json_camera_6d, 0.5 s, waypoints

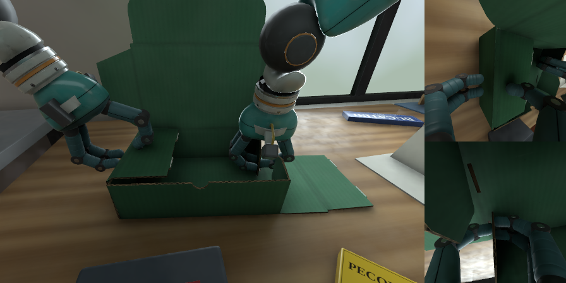R 87 50 391, -2 72 69, -99 -10 7, 0, tips 0 -11 128, 12 5 129, -12 4 129. L -135 23 329, 47 67 58, 88 -43 -21, 33, tips 0 24 125, 12 -25 131, -12 -26 131. Base. Head -7 29. Camera 246, 0 -87 -49
{"right": {"position": [0.087, 0.050, 0.391], "rotation": [-0.123, 0.686, -0.717, -0.992, -0.102, 0.073], "gripper": 0.000, "thumb": [0.000, -0.011, 0.128], "index": [0.012, 0.005, 0.129], "middle": [-0.012, 0.004, 0.129]}, "left": {"position": [-0.135, 0.023, 0.329], "rotation": [-0.109, -0.610, 0.785, 0.878, -0.429, -0.212], "gripper": 0.033, "thumb": [0.000, 0.024, 0.125], "index": [0.012, -0.025, 0.131], "middle": [-0.012, -0.026, 0.131]}, "base": [0.000, 0.000, 0.000], "head": [-0.125, 0.513]}

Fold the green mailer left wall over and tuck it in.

{"right": {"position": [0.087, 0.056, 0.393], "rotation": [-0.119, 0.680, -0.723, -0.993, -0.099, 0.071], "gripper": 0.000, "thumb": [0.000, -0.004, 0.125], "index": [0.012, -0.003, 0.126], "middle": [-0.012, -0.001, 0.127]}, "left": {"position": [-0.127, 0.030, 0.333], "rotation": [-0.119, -0.594, 0.795, 0.828, -0.502, -0.251], "gripper": 0.043, "thumb": [0.000, 0.034, 0.133], "index": [0.012, -0.024, 0.130], "middle": [-0.012, -0.025, 0.130]}, "base": [0.000, 0.000, 0.000], "head": [-0.126, 0.512]}
